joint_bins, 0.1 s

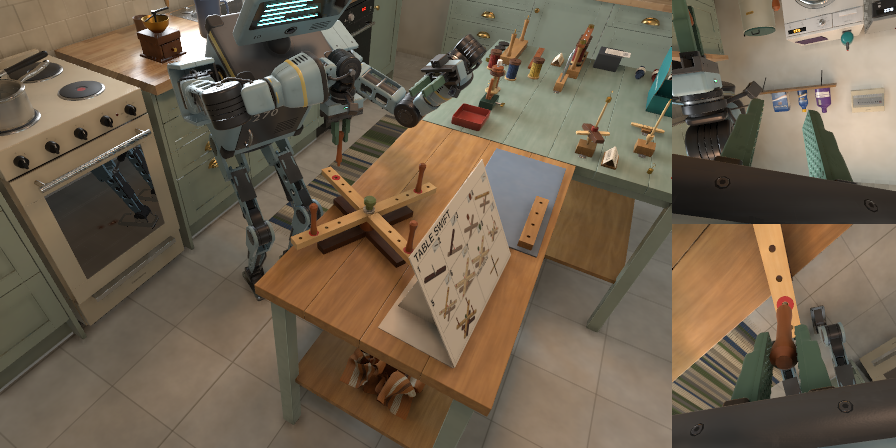R joints 140 12 -84 94 108 -99 88, 455 2 1005, 0 -1 -100, -8 -100 1, 20. L joints 98 21 -4 85 97 -98 129, 575 168 1152, 11 -96 -27, 94 1 35, 36. Torso joints 327. Base. Camera 1324 -670 1661, -59 46 -67, 59 81 3

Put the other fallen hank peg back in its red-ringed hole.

126 129 124 132 126 133 130 43 128 128 128 128 128 128 128 83 128 128 128 128
